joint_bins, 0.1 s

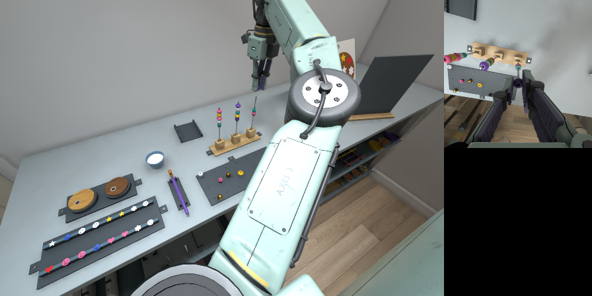R joints 68 114 -86 48 -74 108 -29, 696 -420 239, 0 0 -100, 21 -98 0, 14. Torso joints 617. Base. Head -28 45. Camera 228 -38 523, 63 -33 -71, -46 -89 0

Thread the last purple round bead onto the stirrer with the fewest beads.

131 126 128 133 128 125 130 19 128 128 128 128 128 128
